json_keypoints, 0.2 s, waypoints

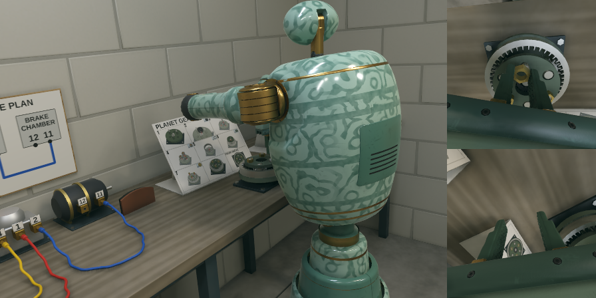R 513 -164 146, 0 -1 -100, -100 7 0, 46. L 330 -20 138, 0 -1 -100, 6 100 -1, 22. Base. Camera -717 870 557, 81 -52 -28, -56 -83 -9
{"right": {"points": [513.8, -163.6, 266.2, 546.0, -166.7, 146.1, 480.6, -162.1, 146.3]}, "left": {"points": [330.2, -18.1, 258.3, 331.8, 0.9, 138.0, 329.1, -40.6, 138.6]}, "base": [0.0, 0.0, 0.000]}

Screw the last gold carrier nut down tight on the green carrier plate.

{"right": {"points": [513.8, -163.4, 266.2, 545.9, -166.5, 146.0, 480.6, -161.9, 146.3]}, "left": {"points": [335.9, -12.1, 243.1, 337.1, 1.7, 122.9, 335.1, -29.4, 123.4]}, "base": [0.5, 0.1, -0.001]}
